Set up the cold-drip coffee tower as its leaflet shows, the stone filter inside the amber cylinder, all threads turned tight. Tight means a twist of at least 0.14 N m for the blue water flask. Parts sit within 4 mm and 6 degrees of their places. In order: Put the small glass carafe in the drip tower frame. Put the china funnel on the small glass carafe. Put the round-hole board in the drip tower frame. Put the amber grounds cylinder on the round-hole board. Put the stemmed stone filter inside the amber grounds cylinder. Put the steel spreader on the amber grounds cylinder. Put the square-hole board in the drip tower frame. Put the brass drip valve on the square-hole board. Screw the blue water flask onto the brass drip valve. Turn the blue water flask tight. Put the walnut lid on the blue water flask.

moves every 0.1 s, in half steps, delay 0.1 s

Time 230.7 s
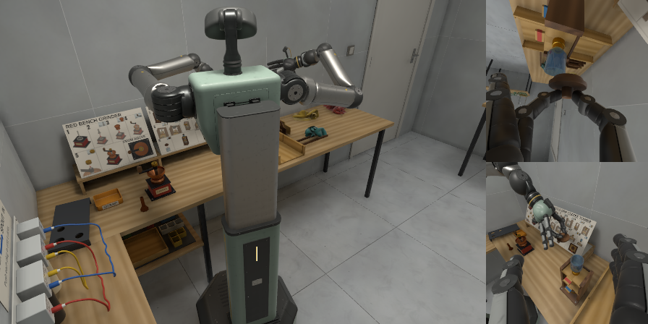C531 R533608655409534522521494598126t500425645i523574647m500574647r477574647e620618575 L479640665552570549430502571011t500515644i523411640m500486646r477411640e390588577

L587532535502526498500
L552534528502516498500
L517532520500506500500
L495518509500502500500
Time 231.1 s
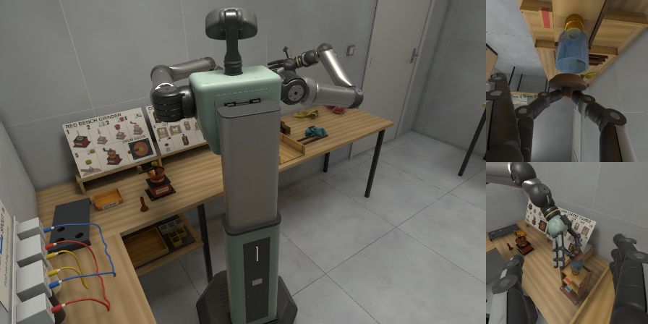C531 R534608655409534522521494598126t500425645i523574647m500574647r477574647e621618575 L499647673560570539444502583011t500515644i523411640m500486646r477411640e408592585

hold
hold
hold
hold
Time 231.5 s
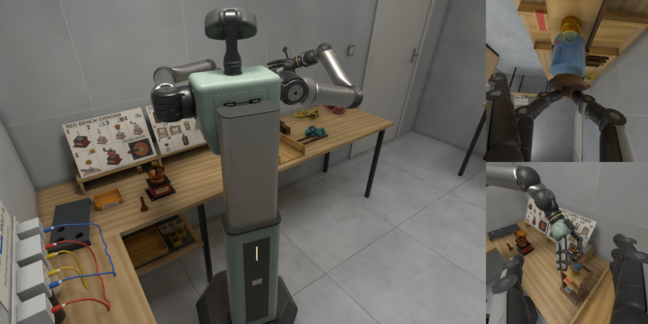C531 R533608655409534522521494598126t500425645i523574647m500574647r477574647e620618575 L498649675561570538445502583011t500515644i523411640m500486646r477411640e410593586

hold
hold
L497496494
hold
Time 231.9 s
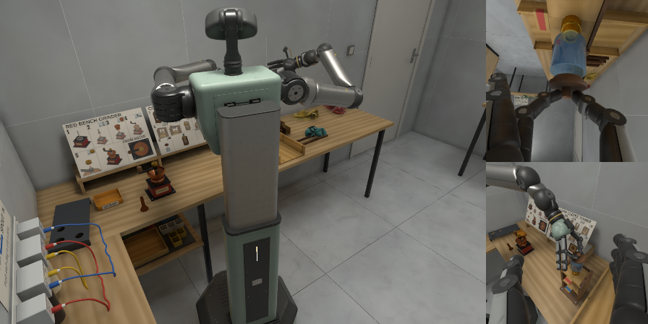C531 R533608655409534522521494598126t500425645i523574647m500574647r477574647e620619575 L498650675561570538445502583011t500515644i523411640m500486646r477411640e410593586

hold
hold
L497510494
L495520493
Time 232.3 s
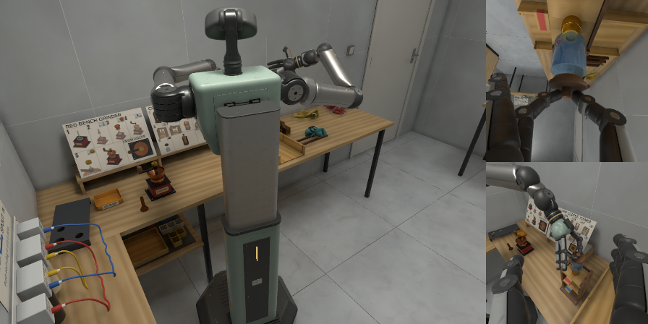C531 R533608655409534522521494598126t500425645i523574647m500574647r477574647e620618575 L498649675561570538445502583011t500515644i523411640m500486646r477411640e410593586

L495522493
L497516494
hold
hold
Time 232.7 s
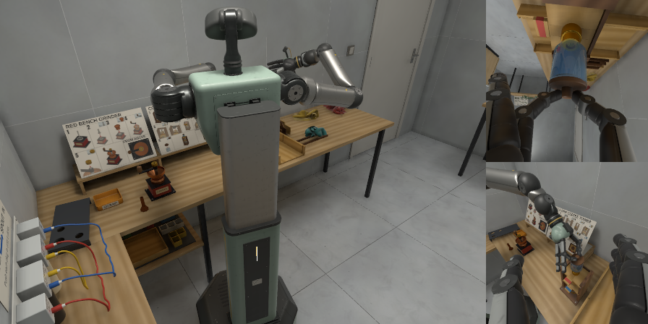C531 R533608655409534522521494598126t500425645i523574647m500574647r477574647e620618575 L498654674561570538445502583011t500515644i523411640m500486646r477411640e409595585

hold
L500500498t500494498m500509497
Lt500501500m500501500
L498500496m500499500
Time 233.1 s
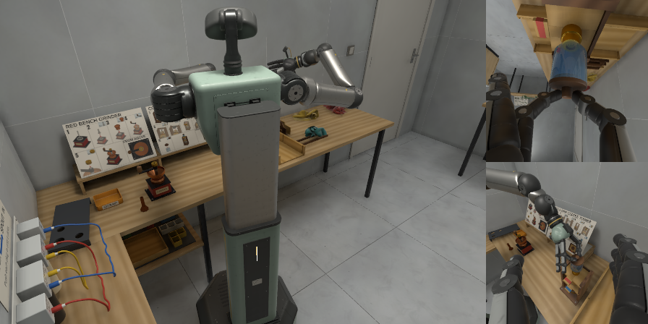C531 R533608655409534522521494598126t500425645i523574647m500574647r477574647e620618575 L498654674561570538445502583012t500515644i523411640m500486646r477411640e410596585

Lt500501500
Lt500501500m500499500
L498498496
L498484496t500506500m500495500r500499499
L497468494t500503500i500496497m500498500r500496497
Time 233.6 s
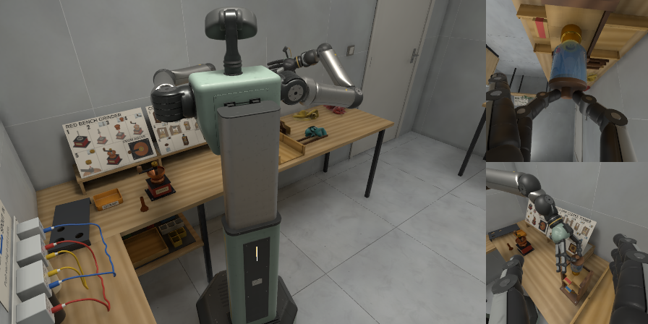C531 R533608655409534522521494598126t500425645i523574647m500574647r477574647e620618575 L498654674561570538445502583016t500517645i523411640m500484646r477411640e409596585

L490456485t500505500i500494496m500496500r500494496
L478456471t500502500m500499500r500492494
L461464449t500505500m500495500r500494496
L449474430500500498500t500502500i500494495m500498500r500494495
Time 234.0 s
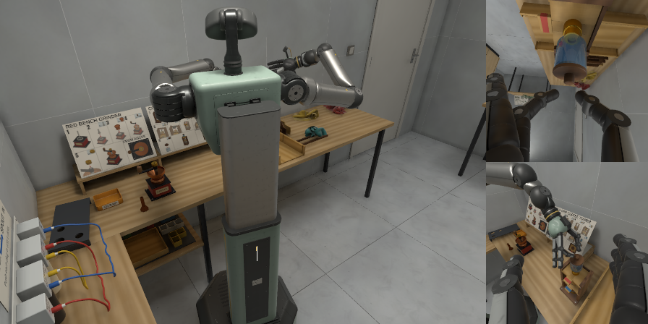C531 R533608655409534522521494598126t500425645i523574647m500574647r477574647e620618575 L496647671561570539445502583024t500522645i523407637m500480646r477407637e405592584

L444476422t500505500i500494495m500495500r500494494e422492460
L446478424t500502500i500493494m500498500r500496497e430490459
L453480429t500505500m500495500e438492459
L458486439t500502500i500497497m500498500r500496497
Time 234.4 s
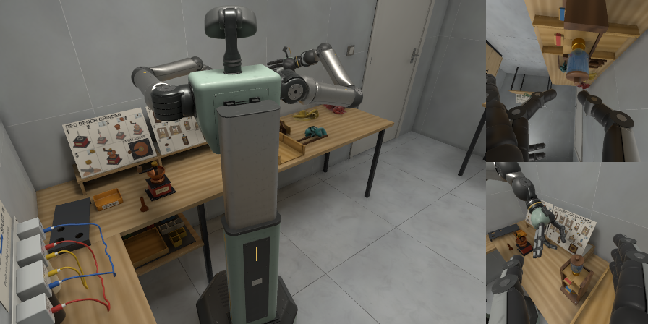C531 R533608655409534522521494598126t500425645i523574647m500574647r477574647e620618575 L484641656561569539444502583031t500525645i523401632m500476646r477403634e387590575

L470486455t500505500m500495500r500496496
L478492471t500507500m500493500
L488494485t500510500m500490500r500497497
L495498493t500511500m500489500
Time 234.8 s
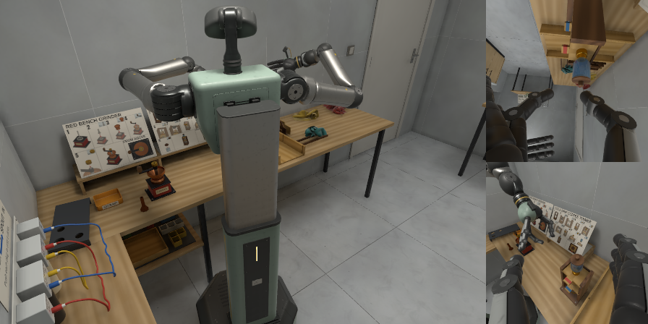C531 R533608654409534522521494598126t500425645i523574647m500574647r477574647e620618575 L477639647561569539444502583041t500530645i523398629m500472647r477400632e378589569

Lt500512500m500488500
Lt500513500m500488500
Lt500513500m500488500r500496496
Lt500513500m500489500
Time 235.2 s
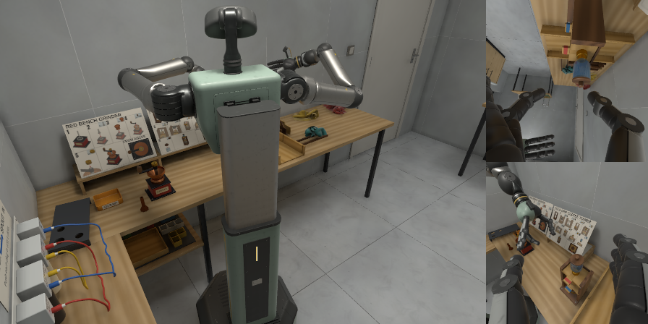C531 R533608655409534522521494598126t500425645i523574647m500574647r477574647e620618575 L477639646561569538445503583066t500542645i523398629m500458647r477400632e377589568

Lt500509500
hold
hold
hold
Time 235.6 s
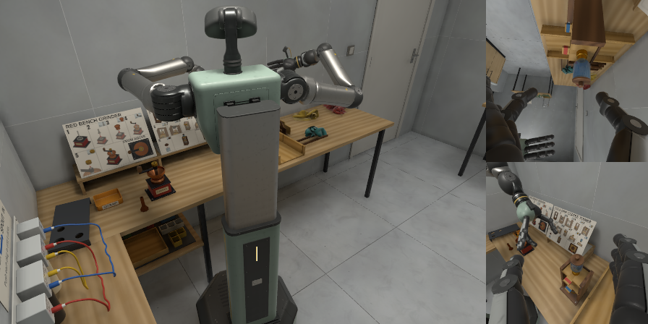C531 R533608655409534522521494598126t500425645i523574647m500574647r477574647e620618575 L477639646561569538445503583088t500554645i523398629m500448647r477400631e377589568

hold
hold
hold
hold
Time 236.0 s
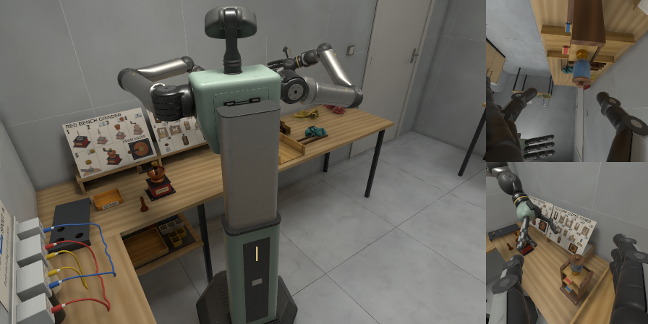C531 R533608655409534522521494598126t500425645i523574647m500574647r477574647e620618575 L477639646561569538445503583089t500554645i523398629m500448647r477400631e377589568

hold
hold
hold
hold
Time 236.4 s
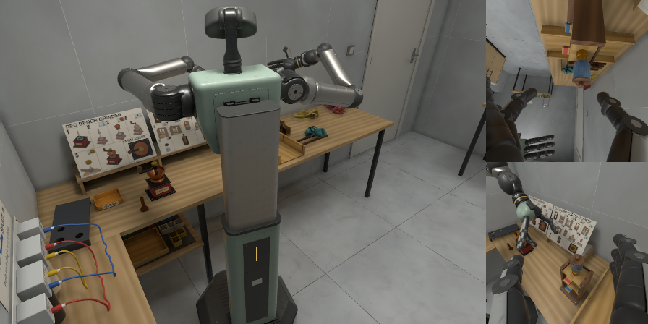C531 R533608655409534522521494598126t500425645i523574647m500574647r477574647e620618575 L477639646561569538445503583089t500554645i523398629m500448647r477400631e377589568

done
